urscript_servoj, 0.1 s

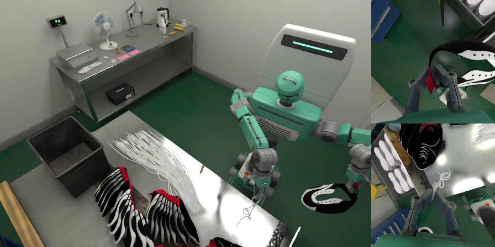R joints 123 -14 53 39 -40 -71 92, 648 84 331, 29 19 -94, -71 -62 -34, 0. L joints 170 66 35 127 -74 -101 94, 347 453 315, 11 29 -95, 76 -65 -11, 9. Torso joints 231. Base. Camera 1215 63 1284, -58 -39 -72, -56 83 0
servoj([2.1418, -0.2508, 0.9227, 0.6763, -0.6923, -1.2449, 1.6134]) # right
rq_move(255) # right
servoj([2.9626, 1.1588, 0.6139, 2.2233, -1.2946, -1.7682, 1.6432]) # left
rq_move(235) # left
set_torso([0.231])
set_base([0.000, 0.000, 0.0000])

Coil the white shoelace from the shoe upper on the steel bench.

servoj([2.2091, -0.1980, 0.9108, 0.9046, -0.6932, -1.1276, 1.7093]) # right
servoj([2.9629, 1.1582, 0.6147, 2.2236, -1.2937, -1.7678, 1.6441]) # left
rq_move(255) # left
set_base([0.000, 0.000, 0.0001])
